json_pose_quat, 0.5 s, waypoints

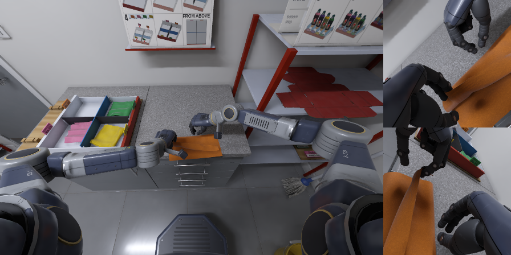R 530 -25 57, 9 12 -99, 32 94 14, 5, tips 15 37 124, 24 57 126, 6 57 125, -10 40 66, -21 39 59. L 452 93 63, 17 -3 -99, -97 17 -17, 24, tips 15 -27 125, 24 -66 126, 6 -66 125, -10 -40 66, -21 -39 60. Base. Head 0 52. Camera 109 0 639, 61 0 -79, 0 -100 0
{"right": {"position": [0.530, -0.025, 0.057], "rotation": [0.036, 0.165, 0.983, 0.067], "gripper": 0.005, "thumb": [0.015, 0.037, 0.124], "index": [0.024, 0.057, 0.126], "middle": [0.006, 0.057, 0.125], "ring": [-0.010, 0.040, 0.066], "little": [-0.021, 0.039, 0.059]}, "left": {"position": [0.452, 0.093, 0.063], "rotation": [0.054, -0.642, 0.762, -0.066], "gripper": 0.024, "thumb": [0.015, -0.027, 0.125], "index": [0.024, -0.066, 0.126], "middle": [0.006, -0.066, 0.125], "ring": [-0.010, -0.040, 0.066], "little": [-0.021, -0.039, 0.060]}, "base": [0.000, 0.000, 0.000], "head": [0.000, 0.908]}

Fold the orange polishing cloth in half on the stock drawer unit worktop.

{"right": {"position": [0.532, 0.000, 0.031], "rotation": [0.037, 0.056, 0.996, 0.067], "gripper": 0.004, "thumb": [0.015, 0.037, 0.125], "index": [0.024, 0.056, 0.125], "middle": [0.006, 0.056, 0.125]}, "left": {"index": [0.024, -0.066, 0.125], "middle": [0.006, -0.066, 0.126]}}
